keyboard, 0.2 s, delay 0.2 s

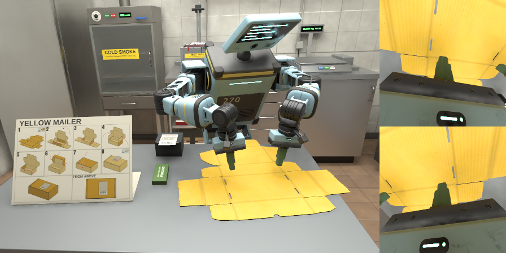R 139 520 884, 14 99 2, -99 14 -8, 0. L 322 519 902, -15 99 -1, -99 -15 -8, 0. Base. Camera 583, -1 37 93, 100 4 0

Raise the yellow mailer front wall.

R> f23 L> d2 f23
